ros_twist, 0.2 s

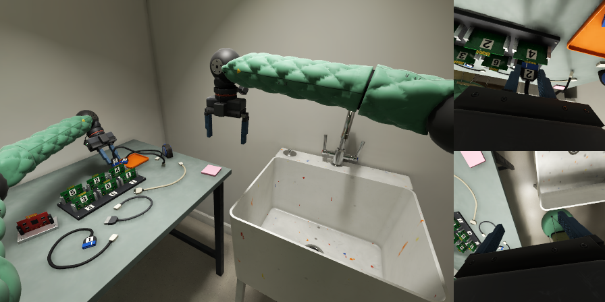R 694 334 301, 0 0 -100, 0 -100 0, 110. L 656 889 95, -4 -60 -80, 100 -7 0, 34. Head 27 26. Camera 143 51 558, 80 41 -45, 45 -89 0

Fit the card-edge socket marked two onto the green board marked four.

right_twist: {linear: {x: 0.000, y: 0.000, z: 0.000}, angular: {x: 0.00, y: 0.00, z: 0.00}}
right_gripper: {position: 0.110}
left_twist: {linear: {x: 0.001, y: -0.003, z: -0.015}, angular: {x: 0.00, y: 0.00, z: 0.00}}
left_gripper: {position: 0.024}
head: {pan: 0.00, tilt: 0.00}
